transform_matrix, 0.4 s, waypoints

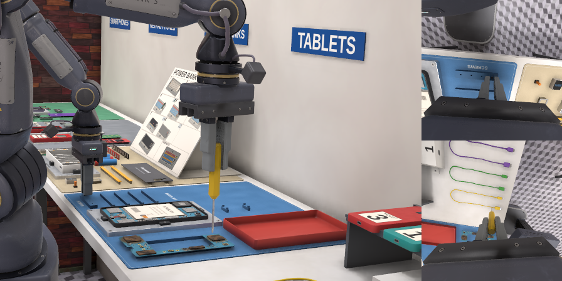R 348 -401 1075, 0 0 -100, -96 -27 0, 15. L 306 234 876, 1 0 -100, -1 100 0, 9. Base. Camera -86 -1355 1301, 40 90 -18, 92 -40 4
right matrix: 0.270 -0.963 0.002 0.348 -0.963 -0.270 -0.003 -0.401 0.003 -0.002 -1.000 1.075; gripper: 0.015
left matrix: -1.000 -0.013 0.005 0.306 -0.013 1.000 -0.003 0.234 -0.005 -0.003 -1.000 0.876; gripper: 0.009
base: 0.000 0.000 0.000

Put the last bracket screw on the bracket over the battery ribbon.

right matrix: 0.270 -0.963 0.002 0.348 -0.963 -0.270 -0.002 -0.402 0.002 -0.002 -1.000 1.075; gripper: 0.000
left matrix: -1.000 -0.014 0.004 0.307 -0.014 1.000 -0.002 0.233 -0.004 -0.002 -1.000 0.872; gripper: 0.006
